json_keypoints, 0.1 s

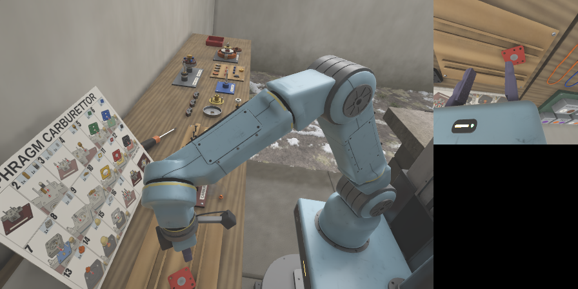R 507 265 83, -16 1 -99, -48 87 8, 56. Camera 450 539 579, 5 -80 -60, -99 -13 8
{"arm": {"points": [525.8, 264.4, 201.2, 524.9, 232.3, 79.5, 488.6, 298.5, 86.0]}}

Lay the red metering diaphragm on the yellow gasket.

{"arm": {"points": [519.2, 300.9, 186.8, 518.5, 269.0, 65.1, 477.2, 332.1, 72.4]}}
